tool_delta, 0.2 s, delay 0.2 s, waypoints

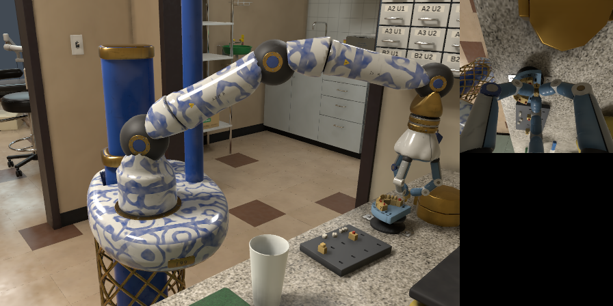R 398 384 853, -7 100 0, 21 1 -98, 11, tips 0 -13 133, 12 7 133, -12 6 133. Base. Camera 463, 0 32 95, 100 -1 0

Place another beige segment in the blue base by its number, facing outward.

R500500506500500500489t500502499i497498498m503499499 B500500500
